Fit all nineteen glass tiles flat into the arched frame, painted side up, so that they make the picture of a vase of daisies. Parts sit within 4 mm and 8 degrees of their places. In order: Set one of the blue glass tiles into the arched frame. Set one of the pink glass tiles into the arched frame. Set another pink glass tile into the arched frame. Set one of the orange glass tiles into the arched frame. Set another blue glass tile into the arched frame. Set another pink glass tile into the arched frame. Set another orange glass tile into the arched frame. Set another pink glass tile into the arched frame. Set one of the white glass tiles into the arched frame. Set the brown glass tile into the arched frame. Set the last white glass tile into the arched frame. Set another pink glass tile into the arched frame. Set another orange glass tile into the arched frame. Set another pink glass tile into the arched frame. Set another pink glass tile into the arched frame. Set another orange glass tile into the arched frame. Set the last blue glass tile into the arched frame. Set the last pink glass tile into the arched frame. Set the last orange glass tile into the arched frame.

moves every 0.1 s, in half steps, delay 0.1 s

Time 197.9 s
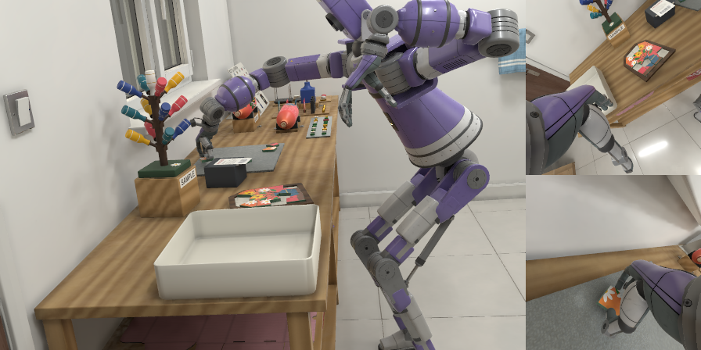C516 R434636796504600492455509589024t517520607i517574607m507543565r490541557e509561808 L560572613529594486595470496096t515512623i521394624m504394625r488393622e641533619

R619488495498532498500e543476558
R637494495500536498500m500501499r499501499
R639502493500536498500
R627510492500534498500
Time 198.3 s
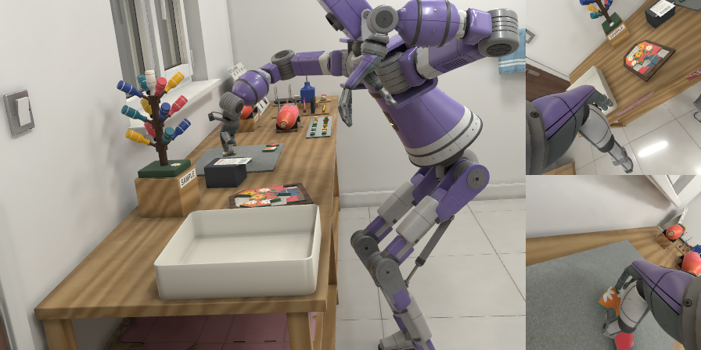C516 R458633794501600491475509596024t517520607i517574607m506545564r490542556e518557820 L560572613529594486595470496096t515512623i521394624m504394625r488393622e641532619

R613516494500530498500e531504531
R589516496500524498500
R563510496498516496500
R538510498498510496500
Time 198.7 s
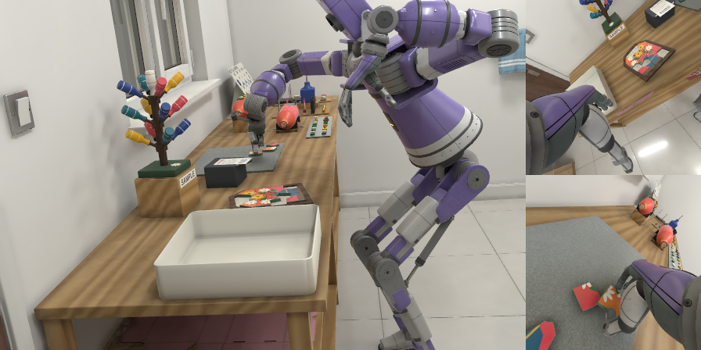C516 R481635793499600491496509599025t517520607i517574607m506545563r489543555e525558827 L560572613529594486595470496096t515512623i521394624m504394625r488393622e641533619

R514516499500504498500
R502514500
R500508500
hold
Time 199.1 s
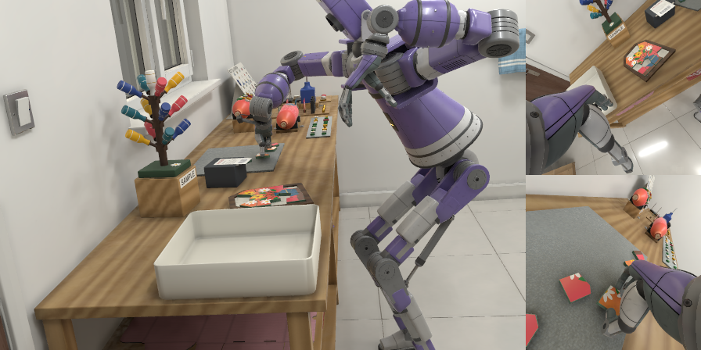C516 R486638793500600491500509600025t517520607i517574607m506545563r489543555e526560828 L560572613529594485595470496096t515512623i521394624m504394625r488393622e641533619

hold
hold
R500506500
R500510500
R500510500
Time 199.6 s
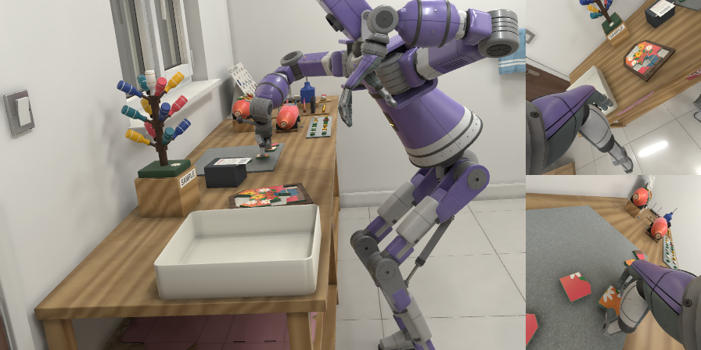C516 R486639793500600490500510600025t517520607i517574607m506545563r489543555e526560828 L560572613529594485595470496096t515512623i521394624m504394625r488393622e641533619

R500508500
R500504500
hold
hold
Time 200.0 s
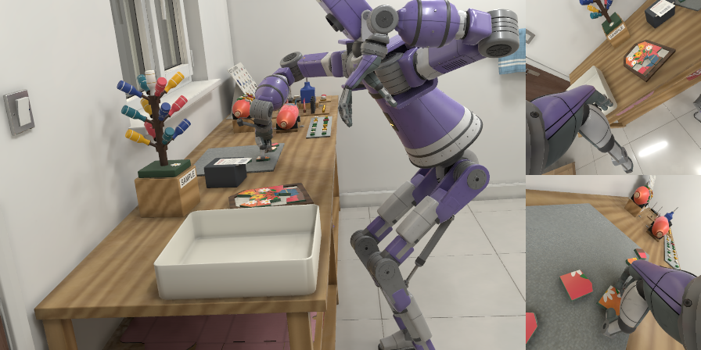C516 R486640793500600490500510600025t517520607i517574608m506545563r489543555e525561828 L560572613529594485595470496096t515512623i521394624m504394625r488393622e641533619

Rt500505499i500495499
Rt500499500i500499500
Ri500501500
Rt499498500i500502500
Rt499498501i500503500
Ri500503500m500499502r500499502
Rt500499500i499503500m500499505r500499505
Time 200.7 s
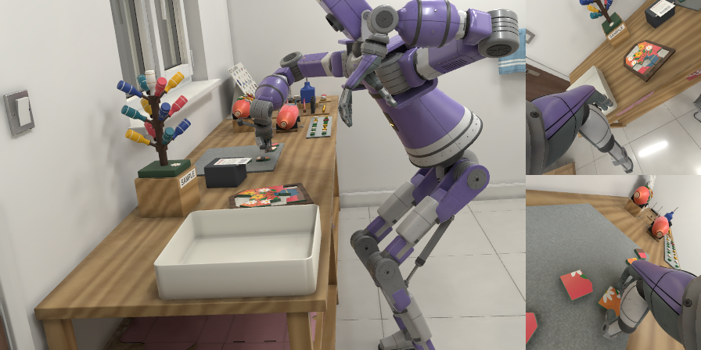C516 R486640793500600490500510600028t516518607i517575608m506545563r489543555e525561828 L560572613529594485595470496096t515512623i521394624m504394625r488393622e641533619

Rt500499499m500498507
Rm500499507r501499505
Rm500500506r501499505
R500494500r500499505
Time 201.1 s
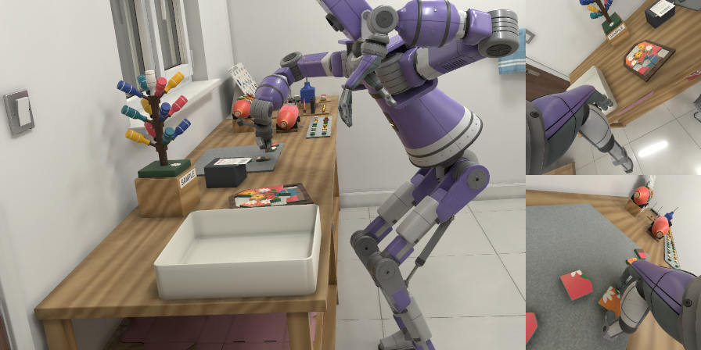C516 R486640793500600490500510600029t516516607i516578608m506543570r489542561e525561828 L560572613529594485595470496096t515512623i521394624m504394625r488393622e641533619

R500486500
R494478501500498500500m500500501r500499502
R483476506500496500500
R466474519500488500500
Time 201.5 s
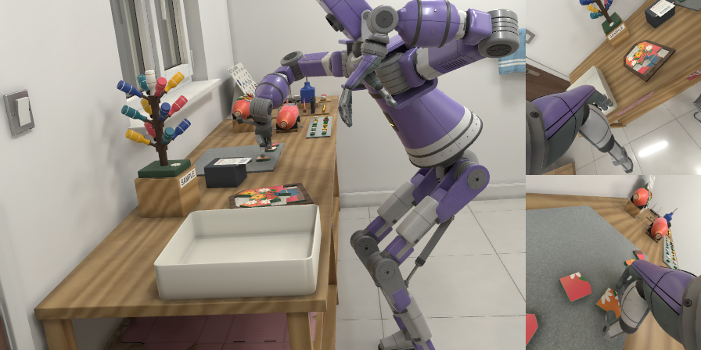C516 R486637793500600490500510600030t516516607i516578608m506544574r490541566e526560828 L560572613529594485595470496096t515512623i521394624m504394625r488393622e641533619

R443470531500480500500
R422468543500468500500e506478505
R403470555500458500500
R400474559500454502500
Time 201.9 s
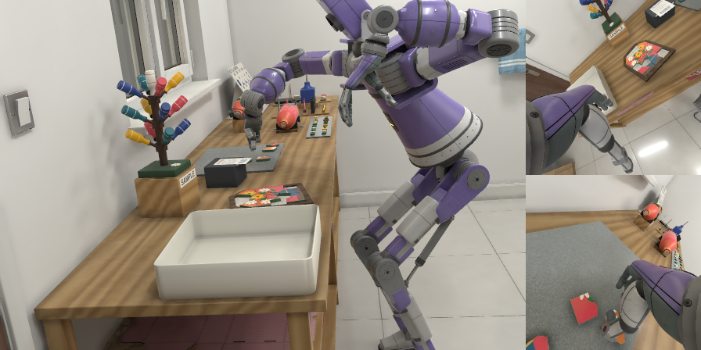C516 R474631799502600490485510598030t516516607i516578608m506543574r490540566e527557829 L560572613529594485595470496096t515512623i521394624m504394625r488393622e641533619

R412482556500452502500
R429488548500456502500
R451494534500466502500
R472498520502478502500
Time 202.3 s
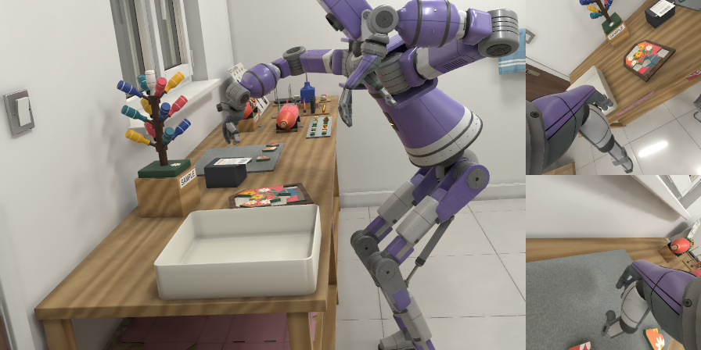C516 R457627810505599491457510590030t516516607i516578608m506543574r490540566e528555830 L560572613529594485595470496096t515512623i521394624m504394625r488393622e641533619

R489500509
hold
hold
hold
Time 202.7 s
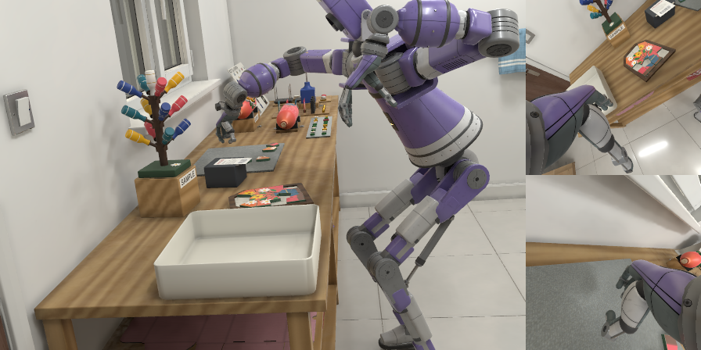C516 R452627814505600492445509583030t516516607i516578608m506543574r490540566e528555830 L560572613529594485595470496096t515512623i521394624m504394625r488393622e641533619

R500500498500498500500
B500501499
R500500500 B500504491
B500510477
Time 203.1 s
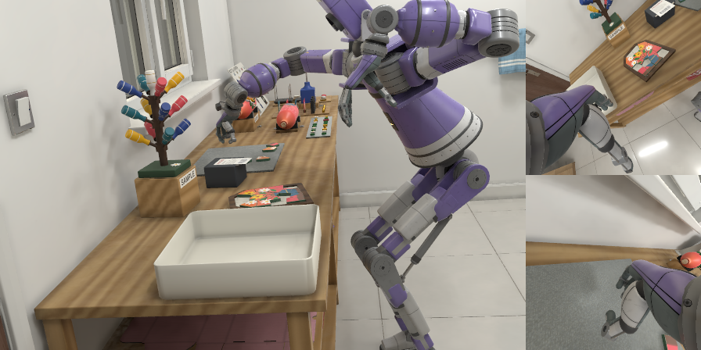C516 R452627814505600492445509583030t516516607i516578608m506543574r490540566e529555830 L560572613529594485595470496096t515512623i521394624m504394625r488393622e641533619

B501518460
B502525446
B503529437
B504531432
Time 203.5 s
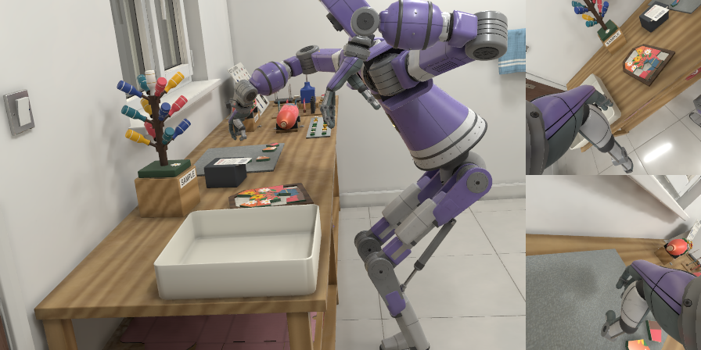C516 R466627824504600492456509589030t516516607i516578608m506543574r490540566e541555831 L547572611527594482594470484096t515512623i521394624m504394625r488393622e630533609

B504531431
B503528436
B502525443
B502520456
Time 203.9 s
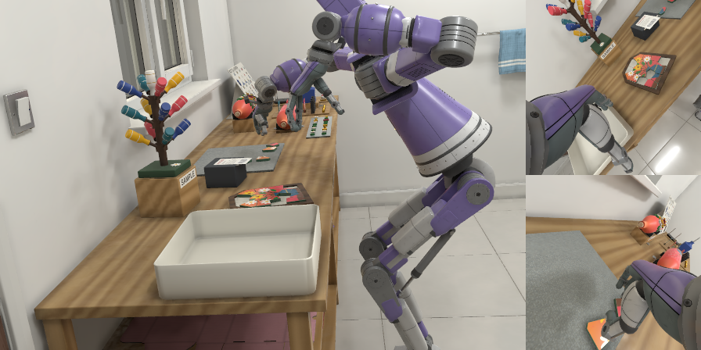C516 R489627836502600491475509596030t516516607i516578608m506543574r490540566e564555828 L525572612523594477589470466096t515512623i521394624m504394625r488393622e606533593

B501513471
B501506487
hold
hold
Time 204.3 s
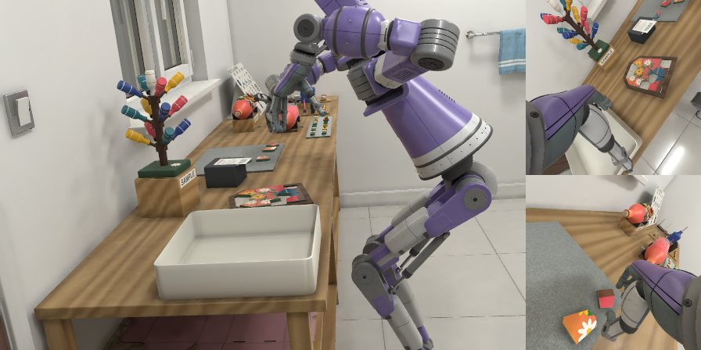C516 R497627840502600491482509598030t516516607i516578608m506543574r490540566e574555825 L517572613521594475586470459096t515512623i521394624m504394625r488393622e594533587

hold
hold
R495500510500490500500
R490502523500476500500
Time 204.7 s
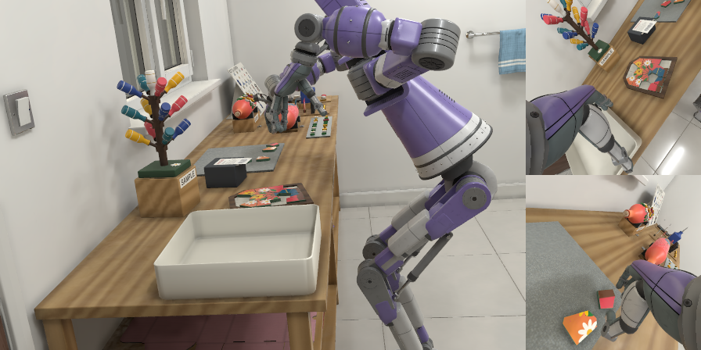C516 R497627840502600491481509598030t516516607i516578608m506543574r490540566e574555825 L517572613521594475586470459096t515512623i521394624m504394625r488393622e594533587

R489506531500462500500
R493512531500450500500
R504520520500444500500
R515526511500446502500
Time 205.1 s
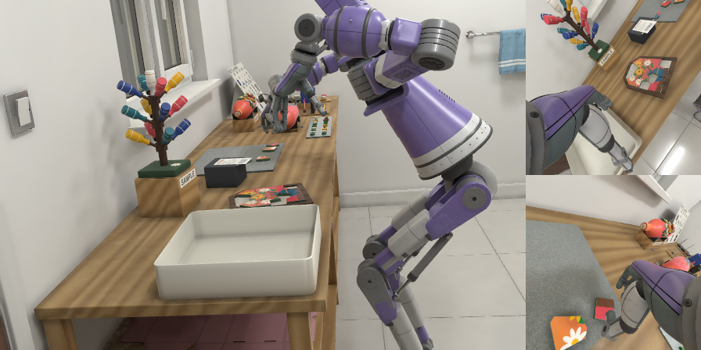C516 R495629846505600492452510587030t516516607i516578608m506543574r490540566e577557826 L517572613521594475586470459096t515512623i521394624m504394625r488393622e594533587

R518530502500458502500
R514528497500474500500
R508522497500488500500
R502514500
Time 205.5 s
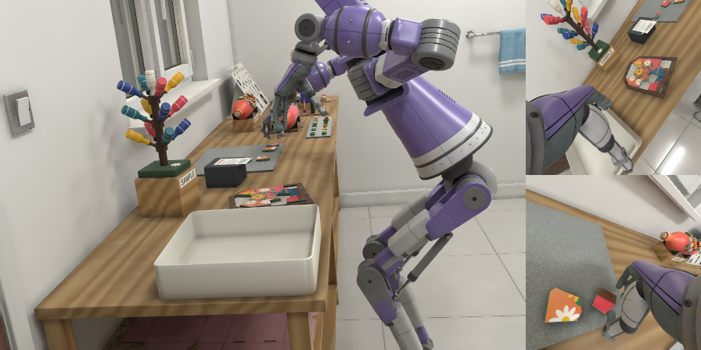C516 R498634846507600493431509572030t516516607i516578608m506543574r490540566e583559827 L517572613521594475586470459096t515512623i521394624m504394625r488393622e594533587

hold
R500502500
hold
hold
R496512496
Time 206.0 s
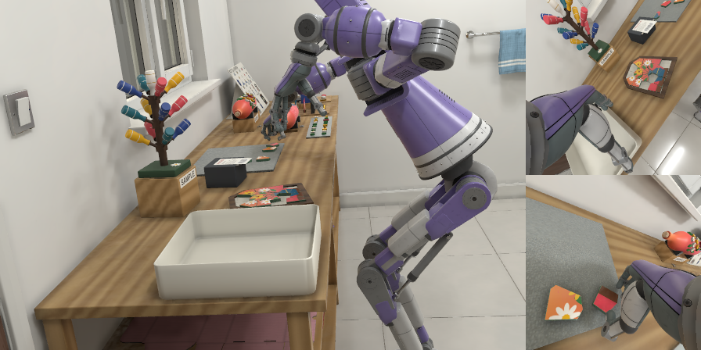C516 R499636846507600493430509571030t516516607i516578608m506543574r490540566e584559827 L517572613521594475586470459096t515512623i521394624m504394625r488393622e594533587

R491522491500502500500
R491522493e480502498
R496516498e486500499
R500508500e494500499
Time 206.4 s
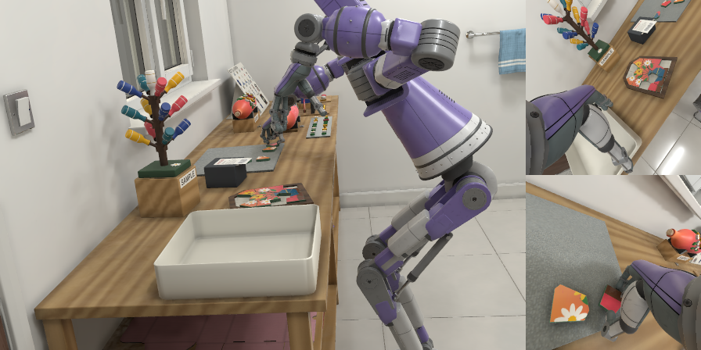C516 R497640845507600493431509572030t516516607i516578608m506543574r490540566e581560827 L517572613521594475586470459096t515512623i521394624m504394625r488393622e594533587

hold
hold
hold
Rt501505500i501495500
hold
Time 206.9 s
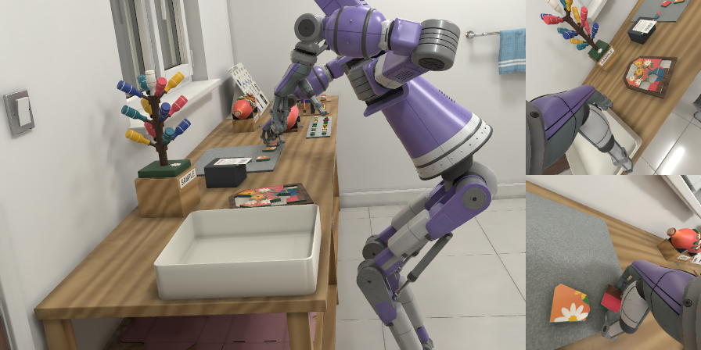C516 R497641845507600493431509572030t516516607i516578608m506543574r490540566e580560826 L517572613521594475586470459096t515512623i521394624m504394625r488393622e594533587

R500498500i501495500
Rt500499500i500499500
R500500500t500502499i500496499m500500499r500500499
Rt500507498i501493498m500500497r500500497
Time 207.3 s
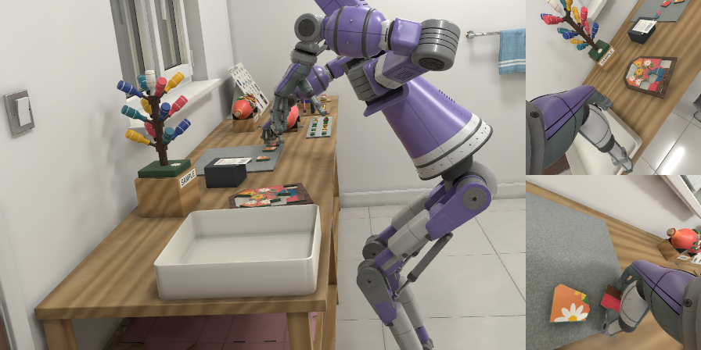C516 R497640845506600493431509572025t517519607i517574608m506543574r490540566e581560826 L517572613521594475586470459096t515512623i521394624m504394625r488393622e594533587

Rt500510498i501491497
Rm500500497r500500497
Rt500511497i501490497m500500497r500500497
Rm500500497
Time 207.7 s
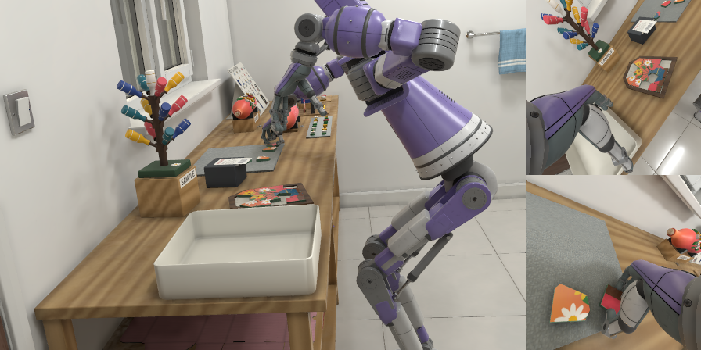C516 R497640845506600493431509572024t516519607i516574608m506543570r490540562e581560826 L517572613521594475586470459096t515512623i521394624m504394625r488393622e594533587

R500494500m500500497r500500497
R500486500t501510497m500500497r500501497
R498476496500496500500
R495470487500490500500m500500497r500501498
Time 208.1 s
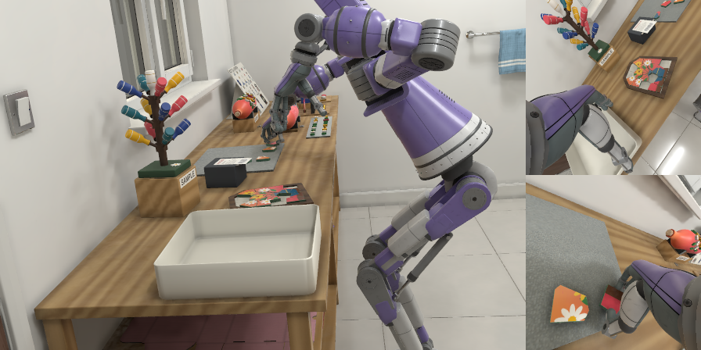C516 R497638845507600493431509571024t516519607i516574608m506544567r490541559e581559827 L517572613521594475586470459096t515512623i521394624m504394625r488393622e594533587

R487466467500474500500
R477464442500454500500m500501498r500501498
R472462415500434500500
R468462393498418500500
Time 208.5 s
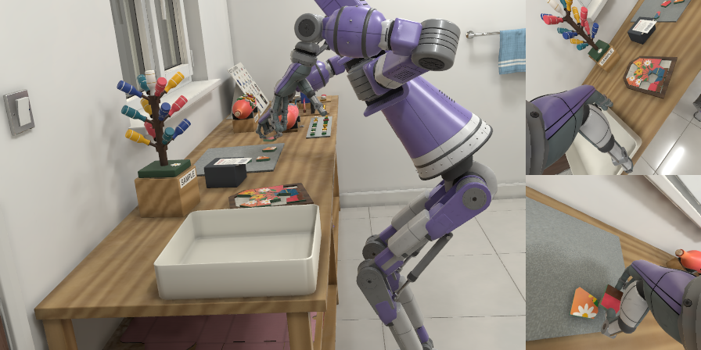C516 R494631836508600496415509552025t517519607i516574608m506544564r490542557e583558827 L517572613521594475586470459096t515512623i521394624m504394625r488393622e594533587

R469466383498408500500e478484496
R471470379500406500500
R477474377500408500500
R484480374498406498500
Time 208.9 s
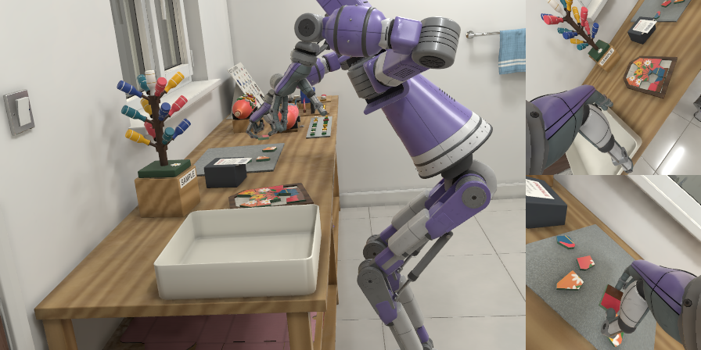C516 R488624815509600501401509496025t517519607i516574608m506545564r490542556e579555826 L517571613521594475586470459096t515512623i521394624m504394625r488393622e594532587

R489482376498406500500e441496485
R494484373498404500500
R498486373498406500500
R502488370498406500500
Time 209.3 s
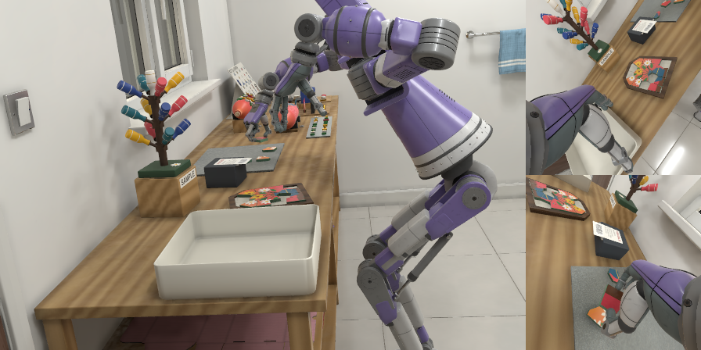C516 R485620784506600508433510427025t517519607i516574608m506545564r490542556e567555823 L517572613521594475586470459096t515512623i521394624m504394625r488393622e594532587

R510492372500406500500e417506458
R514494371500406498500e412500448
R518496369500406498500e408504435
R522498367498406500500e408510425
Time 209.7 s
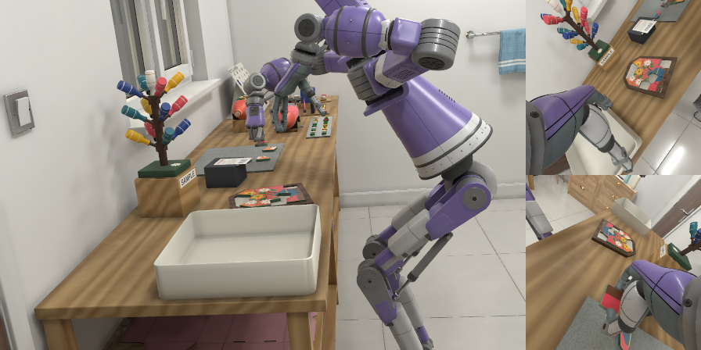C516 R487618757500599510496510401025t517519607i516574608m506545564r490542556e549556814 L517572613521594475586470459096t515512623i521394624m504394625r488393622e594533587

R528502372498408500500e415512418
R532508374500410500500e416512404
R536514375500412500500e423514395
R537522379500416500500e434516387
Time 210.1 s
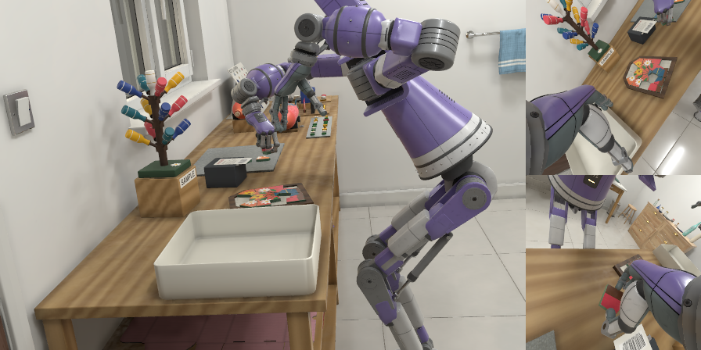C516 R493619729494600508560510421025t517519607i516574608m506545564r490542556e530558796 L517572613521594475586470459096t515512623i521394624m504394625r488393622e594533587

R541532379500416500500e443520376
R545538382500418500500e456524371
R544540396500428500500
R538544411498440500500e486548394
